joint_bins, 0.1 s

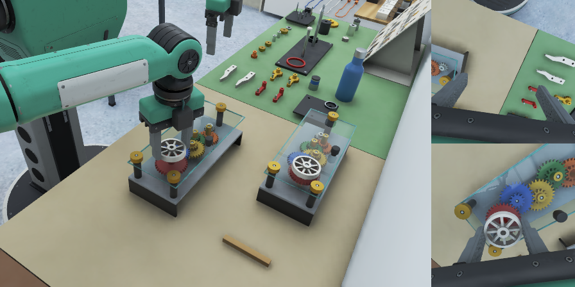R joints 97 39 -93 112 -84 89 94, 523 -142 127, -1 0 -100, 37 93 -1, 56. L joints 100 51 -82 129 104 -98 -90, 423 194 202, 1 0 -100, -18 98 -1, 110. Torso joints 504. Base. Camera 843 -570 605, -35 67 -65, 85 52 9

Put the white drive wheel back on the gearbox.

127 128 127 128 127 127 128 106 128 128 128 128 128 128 128 254 128 128 128 128
